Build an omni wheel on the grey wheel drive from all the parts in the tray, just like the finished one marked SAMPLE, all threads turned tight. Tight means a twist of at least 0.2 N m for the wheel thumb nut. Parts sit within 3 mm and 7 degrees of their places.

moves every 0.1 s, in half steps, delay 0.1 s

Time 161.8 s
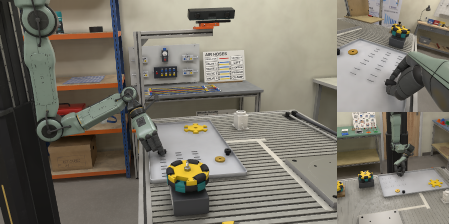C518 R484624505541591504510500401007t519536648i521572650m508552583r486549573e375597509

R503436486504504500500
R506416461508506499500m500500496r500501497
R509416437512510497500
R513438418513512495500t502511497m500500497r500501497
R514456406513512495500
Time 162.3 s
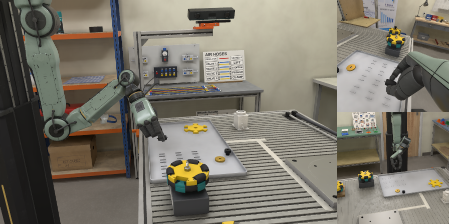C518 R486605495543590509504508400007t519536648i521572650m508552578r486550569e382597512

R514468404513514495500m500501498r500502498
R514476404513514495500
R516482402515516492500
R515484396515518490500
R517484392515518490500
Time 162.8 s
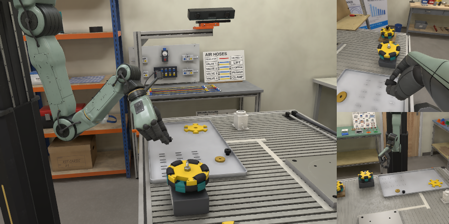C518 R491597468550585516493523403007t519537648i521572650m508554576r486552567e394597508

R518482383517518490500
R519482375519520490500
R521484371517520490500
R521488371515520488500
R519500377513518491500
